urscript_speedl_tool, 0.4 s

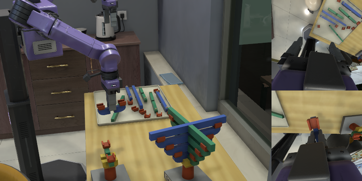R -120 582 1233, -1 100 0, 35 1 -94, 14. L -152 370 1834, 0 100 0, 41 0 -91, 94. Base. Camera 772, -2 39 92, 100 4 0

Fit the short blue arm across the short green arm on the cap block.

speedl(in_tool([-0.078, 0.223, -0.013, 0.01, 0.00, 0.11]), a=5) # right
rq_move(255) # right
speedl(in_tool([0.000, 0.000, 0.000, 0.00, 0.00, 0.00]), a=5) # left
rq_move(0) # left
set_base([0.000, 0.000, 0.000])
